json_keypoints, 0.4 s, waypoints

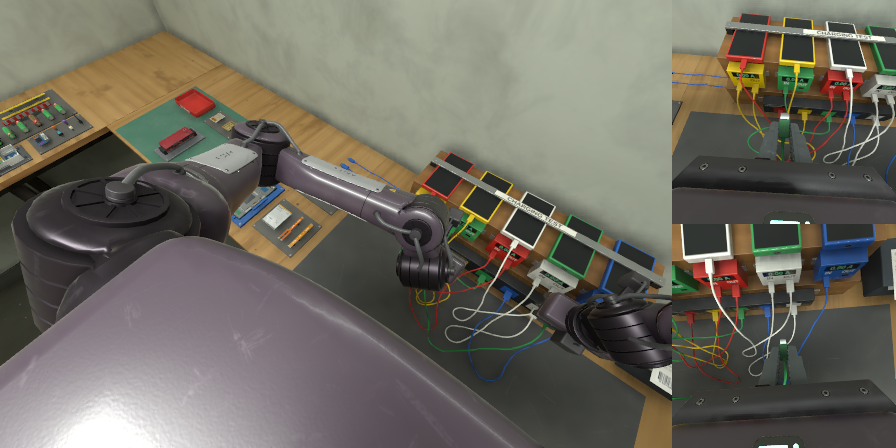R 466 -198 1018, 34 0 -94, -1 -100 0, 11. L 471 46 1021, 69 -1 -72, -2 -100 -1, 14. Base. Camera 109 43 1586, 40 33 -85, 63 -78 0
{"right": {"points": [424.7, -198.2, 1131.1, 465.9, -183.0, 1018.4, 465.6, -213.8, 1018.3]}, "left": {"points": [388.2, 46.6, 1108.0, 470.8, 28.4, 1021.2, 471.5, 62.7, 1021.4]}, "base": [0.0, 0.0, 0.000]}

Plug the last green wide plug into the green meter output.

{"right": {"points": [424.7, -198.7, 1131.1, 465.9, -188.7, 1018.3, 465.7, -208.7, 1018.3]}, "left": {"points": [434.6, 4.1, 1117.7, 511.8, -7.3, 1026.0, 512.2, 12.9, 1026.0]}, "base": [0.0, 0.1, 0.000]}
